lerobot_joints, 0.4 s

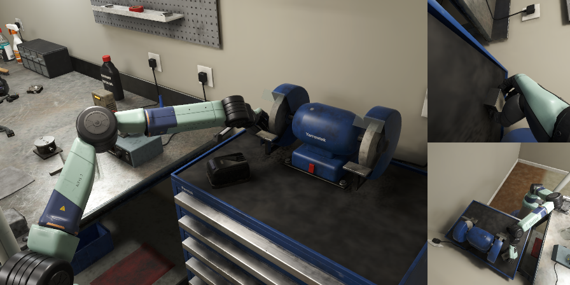R joints 66 -57 119 62 90 47 -112, 39 796 21, 39 52 -76, -80 60 0, 40, tips 15 19 124, 21 73 125, 4 74 125, -13 69 122, -28 71 110. Camera 738 -102 679, -63 59 -51, 72 69 -8
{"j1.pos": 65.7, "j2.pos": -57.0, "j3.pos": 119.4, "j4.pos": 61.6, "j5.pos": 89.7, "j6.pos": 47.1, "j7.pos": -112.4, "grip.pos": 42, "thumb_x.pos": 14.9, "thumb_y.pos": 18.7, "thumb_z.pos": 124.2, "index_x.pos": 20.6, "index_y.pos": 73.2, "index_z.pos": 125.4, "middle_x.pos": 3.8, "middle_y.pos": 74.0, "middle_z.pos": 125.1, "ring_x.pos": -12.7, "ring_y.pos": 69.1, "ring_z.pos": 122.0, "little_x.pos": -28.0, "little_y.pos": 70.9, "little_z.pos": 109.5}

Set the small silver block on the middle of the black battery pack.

{"j1.pos": 65.0, "j2.pos": -55.4, "j3.pos": 119.0, "j4.pos": 63.3, "j5.pos": 89.1, "j6.pos": 48.3, "j7.pos": -112.9, "grip.pos": 25, "thumb_x.pos": 16.1, "thumb_y.pos": 37.3, "thumb_z.pos": 121.1, "index_x.pos": 20.6, "index_y.pos": 61.6, "index_z.pos": 123.5, "middle_x.pos": 3.8, "middle_y.pos": 66.2, "middle_z.pos": 124.2, "ring_x.pos": -12.8, "ring_y.pos": 65.4, "ring_z.pos": 120.9, "little_x.pos": -27.0, "little_y.pos": 69.0, "little_z.pos": 109.5}
